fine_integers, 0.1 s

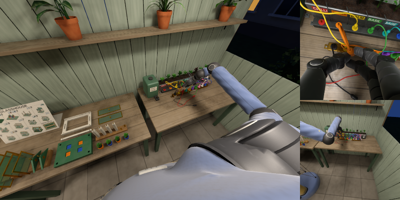R 737 -718 1028, 50 -5 -87, 5 -100 9, 0, tips 0 -10 175, 15 17 179, -15 0 173. Base. Camera 126 -42 1734, 61 -26 -75, -40 -92 0
73706,-71794,102781,29642,1013,7887,0,0,-958,17501,1517,1659,17893,-1517,-18,17316,0,0,0

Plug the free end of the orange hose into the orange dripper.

78668,-68899,103067,31187,-1436,9457,0,0,1434,16224,1517,-1364,16376,-1517,-1020,16775,-12,-7,-7
